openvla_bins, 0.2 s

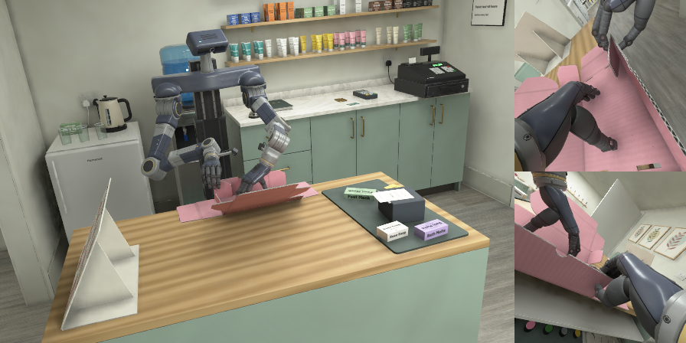R -158 63 1701, 12 96 -26, 3 -27 -96, 11, tips 15 41 119, 20 64 123, 4 71 123, -13 77 121, -27 79 109. L -15 101 1654, 6 94 33, 91 -19 37, 96, tips 15 11 122, 21 -104 125, 3 -105 125, -13 -105 122, -28 -103 103. Base. Camera 1555, -8 -93 -35

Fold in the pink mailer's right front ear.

133 127 130 130 122 127 0 127 120 133 128 128 128 128 125 128 128 120 128 128 121 128 128 128 128 128 128 128 226 128 128 128 128 128 128 128 128 128 128 128 128 128 128 128 128 128 128
